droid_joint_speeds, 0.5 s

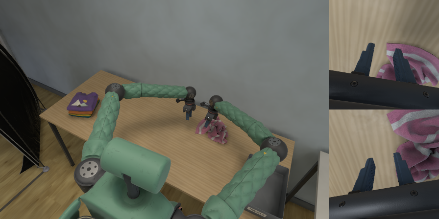R joints 95 22 -106 78 -74 75 -38, 888 -11 159, -10 11 -99, 99 3 -10, 34. L joints 94 32 -105 82 104 -77 -42, 887 131 157, -10 -11 -99, 99 1 -10, 34. Torso joints 699. Base. Camera -189 -260 1332, 63 35 -70, 49 -87 1

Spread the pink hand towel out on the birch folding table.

[-0.01, 0.22, 0.01, 0.18, -0.19, -0.16, -0.45, 0.69, -0.05, -0.07, 0.01, -0.03, -0.09, 0.10, 0.15, 0.69, 0.000, 0.000, 0.000, 0.000]
